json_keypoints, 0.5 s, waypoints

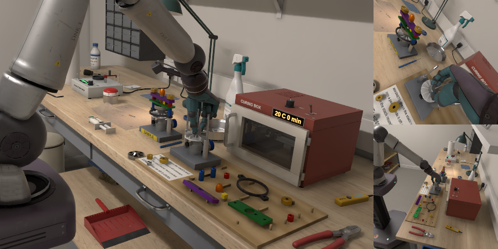R 570 115 107, 0 0 -100, 88 47 0, 16, tips 11 32 124, 24 62 125, 6 65 125, -10 41 58, -21 40 53. Base. Camera -98 -702 456, 58 75 -31, 80 -59 7
{"arm": {"points": [570.8, 114.9, 226.9, 554.3, 106.9, 107.0, 586.1, 124.0, 106.9], "thumb": [10.8, 32.4, 123.6], "index": [24.2, 61.6, 124.8], "middle": [5.6, 65.4, 124.9], "ring": [-9.8, 40.6, 57.8], "little": [-21.3, 39.6, 52.9]}, "base": [0.0, 0.0, 0.000]}

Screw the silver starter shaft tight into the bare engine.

{"arm": {"points": [570.0, 115.0, 227.1, 561.0, 111.9, 107.1, 579.9, 119.1, 107.2], "thumb": [20.6, 58.4, 113.6], "index": [21.8, 48.0, 120.5], "middle": [5.2, 52.5, 119.6], "ring": [-9.9, 41.0, 57.3], "little": [-21.3, 40.5, 51.6]}, "base": [-0.1, 0.0, 0.000]}
